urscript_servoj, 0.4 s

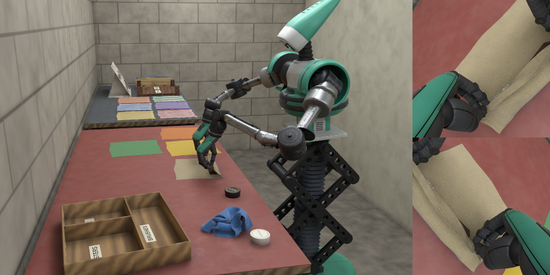R joints 65 45 -78 109 52 -75 50, 446 -102 47, -30 -8 -95, 92 25 -31, 0, tips 16 48 121, 23 58 126, 4 53 124, -13 50 122, -27 53 109. L joints 46 34 -54 106 40 -88 39, 456 92 51, -30 9 -95, -92 23 31, 0, tips 15 -49 121, 23 -56 125, 4 -55 124, -13 -51 121, -28 -53 109. Torso joints 277. Base. Camera 742 1686 641, -16 -95 -28, -99 16 0
servoj([1.1325, 0.7774, -1.3563, 1.9017, 0.9156, -1.3118, 0.8670]) # right
rq_move(255) # right
set_thumb([0.016, 0.048, 0.121]) # right
set_index([0.023, 0.058, 0.126]) # right
set_middle([0.004, 0.053, 0.124]) # right
set_ring([-0.013, 0.050, 0.122]) # right
set_little([-0.027, 0.053, 0.109]) # right
servoj([0.8058, 0.5997, -0.9450, 1.8545, 0.7052, -1.5374, 0.6836]) # left
rq_move(255) # left
set_thumb([0.015, -0.049, 0.121]) # left
set_index([0.023, -0.056, 0.125]) # left
set_middle([0.004, -0.055, 0.124]) # left
set_ring([-0.013, -0.051, 0.121]) # left
set_little([-0.028, -0.053, 0.109]) # left
set_torso([0.277])
set_base([0.000, 0.000, 0.0000])

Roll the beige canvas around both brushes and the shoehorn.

servoj([1.1483, 0.7395, -1.3493, 1.8276, 0.9604, -1.3302, 0.8215]) # right
set_thumb([0.022, 0.081, 0.098]) # right
set_index([0.019, 0.032, 0.113]) # right
set_middle([0.005, 0.044, 0.119]) # right
set_little([-0.027, 0.052, 0.109]) # right
servoj([0.8379, 0.5643, -0.9418, 1.7756, 0.7409, -1.5568, 0.6458]) # left
set_thumb([0.021, -0.080, 0.099]) # left
set_index([0.019, -0.033, 0.114]) # left
set_middle([0.005, -0.044, 0.119]) # left
set_ring([-0.013, -0.052, 0.121]) # left
set_base([0.000, 0.000, 0.0001])
